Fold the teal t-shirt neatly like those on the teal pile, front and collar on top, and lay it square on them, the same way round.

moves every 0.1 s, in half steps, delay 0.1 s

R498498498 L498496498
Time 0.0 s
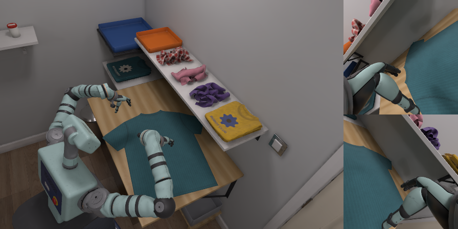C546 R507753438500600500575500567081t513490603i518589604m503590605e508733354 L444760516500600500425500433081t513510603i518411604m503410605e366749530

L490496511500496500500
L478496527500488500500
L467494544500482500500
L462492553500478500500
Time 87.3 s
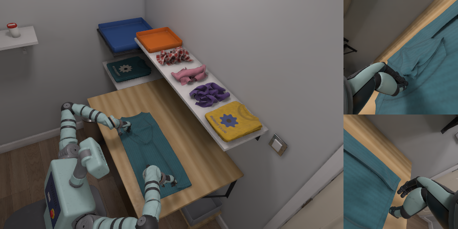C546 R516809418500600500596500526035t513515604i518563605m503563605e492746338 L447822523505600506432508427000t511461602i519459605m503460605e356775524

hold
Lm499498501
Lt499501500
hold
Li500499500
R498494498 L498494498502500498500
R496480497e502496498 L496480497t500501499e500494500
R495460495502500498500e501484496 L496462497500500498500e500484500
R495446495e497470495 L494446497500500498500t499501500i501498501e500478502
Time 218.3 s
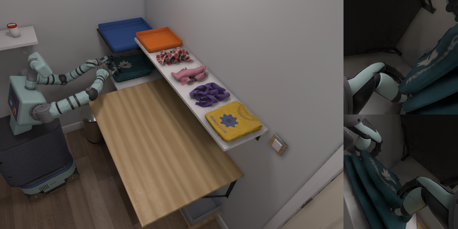C546 R409814675533583545548444567026t513520605i518559605m503559605e380778565 L387813713546572552452570447029t513481604i518440605m504439605e290830665

R506498503t501512497i500490498m500495499 L505498505t501487497i500510498m500505499
R506498503t502521493i499485495m500492497 L505498505t500499500i500501500m500501500
R506496503t501515495i500491497m500494498 L505498505t500493499i500505499m500503500
R506496503t500504499i500497499 L505496505t500490497i500507498m500504499
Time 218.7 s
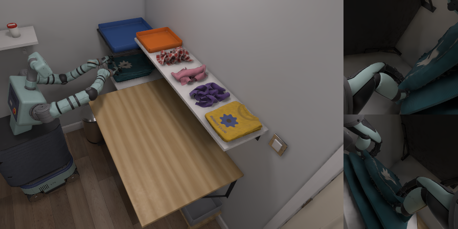C546 R410814676533583545548444567010t514530602i517550603m503555604e380779566 L389813715546572552452570447018t514474603i518446604m504442604e291829665

R503498505t499498501i500500501m500500501 L505498505t500491498i500507498
R502498502t499497502i500500501 L503498505t500496499i500503499
R502496500t499496502i500500501 Lt500502501i500500501m500501501
Lt500503501i500499501m500500501
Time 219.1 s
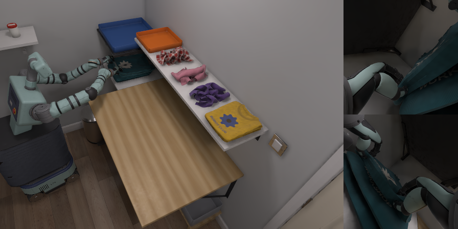C546 R411814677533583545549444567009t514530602i518551604m503553604e379780567 L390814716546572552452570447009t513469602i518450603m504446604e292828665

Lt500504501
Rt500499500
Rt500499500 Lt500502501
Ri500501500 Lt500502501i500499501
Lt500500501
R497498495t500504499i500497499m500498500 Lt500495499i500503499m500502500
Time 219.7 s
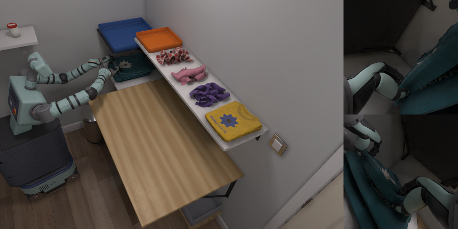C546 R412814677533583545549444567013t513526604i518551605m503553604e379780568 L390813716546572552452570447015t513474604i518448605m504446605e292828665

R497500495t501508498i500494499m500497500 L498498498t501490497i499507498m500504499
R499500496t501509498 L498500498
R499500496m500497499 L498502498t501493498
R499500496i499495498 L498502498i500504499
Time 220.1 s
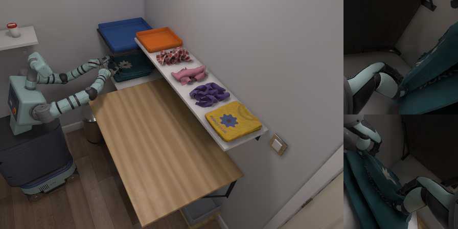C546 R412814677533583545548444567007t513530603i518549605m503551605e379780567 L390814716546572552452570447006t513469603i517452604m504449604e292828665

R499502496t500507498m500497499 L498502498m500501500
hold
Lt501494498i500505498m500502500
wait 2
Li500505499
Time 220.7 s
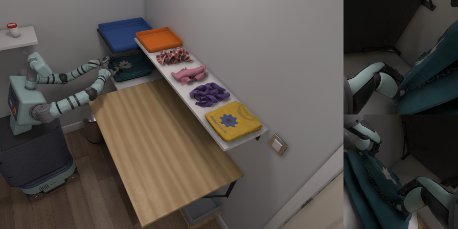C546 R411815677533583545548444567006t513531603i517549604m503550604e379780567 L390815716546572552452570447005t513469603i518452605m504450604e292828665

hold
hold
Lt501493498
hold
Lm500502499
hold
Li499506498
Lm500502500
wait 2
R497498493 L497498495
R493498491 L495496491
R492496489 L493496491m500502499
R492496489 L492496489
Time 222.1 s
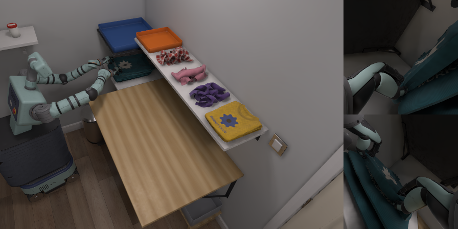C546 R411815676533583545549444567006t513531603i517549604m503550604e380780566 L390815715546572552452570447005t512469603i517452605m504451605e291829665

R490496486 L490496486
R490496486 L490496486
R488496486 L490496486
R488496484 L490496486500498500500
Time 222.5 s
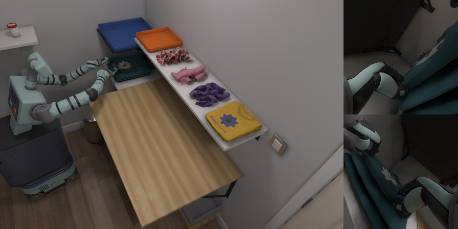C546 R409815674533583545548444567006t513531603i517549604m503550604e381779564 L388815713546572552452570447005t512469603i517452605m504451604e290831664

R488496484 L488496486e496504501
R488496484 L488494486
R488496486e503498496 L490496486
R488496488e498486498 L490496486
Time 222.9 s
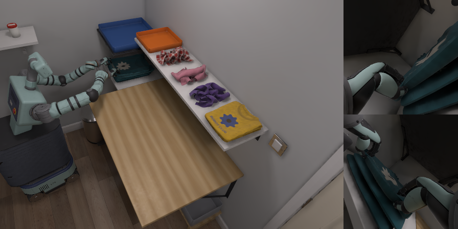C546 R407815671533583545548444567006t513531603i517549604m503550604e383778561 L385814710546572552452570446005t512469603i517453605m504451604e289833664

R490498488e494478501 L490496488
R492496487e491472505 L490496488
R490496488e489470505 L492496489
R491498491e491480507 L493496491
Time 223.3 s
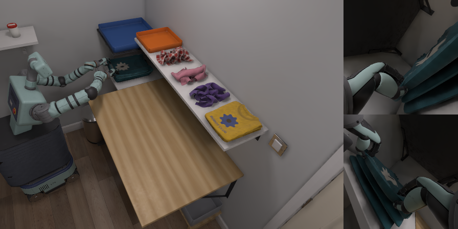C546 R405815669533583545548444567006t513531603i517549604m503550604e382772560 L384814708546572552452570446005t512469603i517453605m504451604e288835663

R497498493e493488503
R499496496
R499496496500500500500
hold
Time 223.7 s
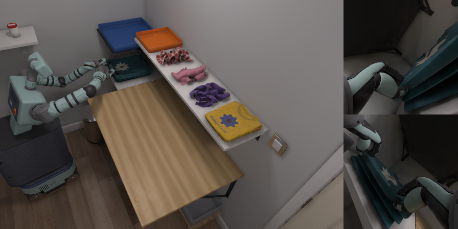C546 R404815668533583545548444567006t513531603i517549604m503550604e381768561 L383814707546572552452570446005t512469603i517453605m504451604e287836663

hold
R500498500 L500496500
R502498500 L502498500
R504496503 L504498503
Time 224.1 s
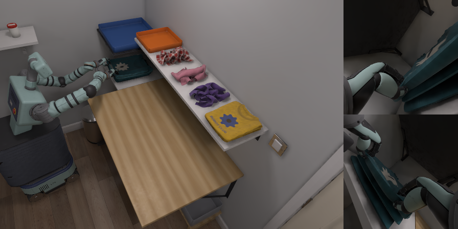C546 R405815668533583545548444567006t513531603i517549604m503550604e381768561 L383814708546572552452570446005t512469603i517453605m504451604e288835663

R506496503 L506496503
R508498503i500494499 L508496503
R508498503 L508496503
R508498503 L507498505
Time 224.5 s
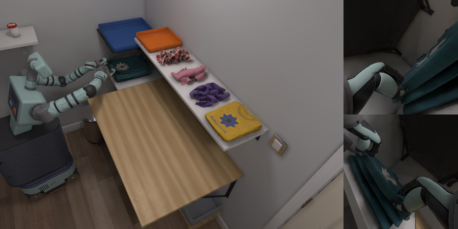C546 R406814669533583545548444567006t513531603i517548605m503550604e380769562 L385814709546572552452570446005t512469603i517453605m504451604e289834663

R508498503t501507498i500494498m501497500 L507498505
R506498503 L505498505
R504498503m500497499 L504498503
Rt500508498i500494498m500497499 L502496500
